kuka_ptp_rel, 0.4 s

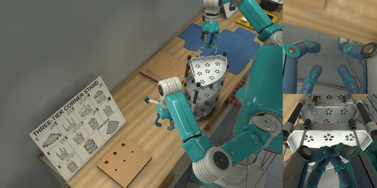R joints 106 58 -60 104 130 -93 -86, 353 -110 357, -15 27 -95, -95 23 22, 0, tips 0 -5 121, 7 0 122, 0 6 122, -7 0 122. L joints 95 85 -65 108 -67 104 2, 400 353 305, 0 0 -100, 71 -71 0, 39, tips 0 26 123, 27 0 123, 0 -26 123, -26 0 123. Torso joints 401. Camera 243 980 1268, 25 -58 -77, -92 -39 0

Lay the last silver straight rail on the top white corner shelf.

R: PTP_REL {A1 -1.20, A2 0.17, A3 -0.14, A4 1.25, A5 -0.85, A6 0.91, A7 -0.14}
L: GRIP(39.3)
